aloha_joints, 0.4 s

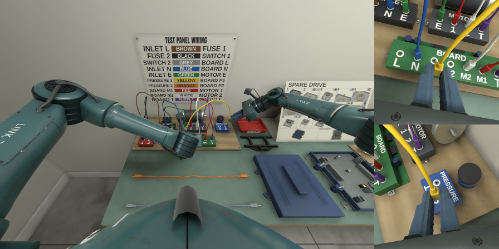R joints 82 44 -97 60 -43 59 -79, 604 -228 98, 17 68 -71, 97 -24 0, 10. L joints 91 13 -113 113 -142 82 112, 471 5 98, 71 0 -71, 0 -100 0, 10. Torso joints 424. Base. Head 0 43. Camera 112 0 517, 73 0 -68, 0 -100 0
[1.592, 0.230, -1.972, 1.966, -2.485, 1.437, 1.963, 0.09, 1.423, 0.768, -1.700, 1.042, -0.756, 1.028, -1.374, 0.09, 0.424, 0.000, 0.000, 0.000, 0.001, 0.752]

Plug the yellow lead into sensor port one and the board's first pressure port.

[1.552, 0.227, -1.990, 1.831, -2.517, 1.334, 1.901, 0.00, 1.378, 0.681, -1.698, 1.006, -0.768, 0.959, -1.353, 0.00, 0.424, 0.000, 0.000, 0.000, 0.000, 0.751]
